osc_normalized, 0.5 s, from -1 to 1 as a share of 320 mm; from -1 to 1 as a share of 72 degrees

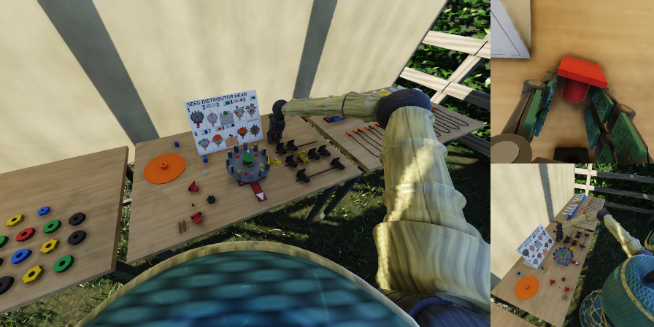R 926 -237 825, 14 1 -99, 6 -100 0, 45. Base. Head -4 48. Camera 129 -6 1492, 67 -4 -74, -6 -100 0

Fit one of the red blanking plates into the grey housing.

[-0.002, 0.002, 0.023, 0.000, 0.000, 0.007, 0.69, 0.000, 0.000, 0.000, 0.000, 0.000]
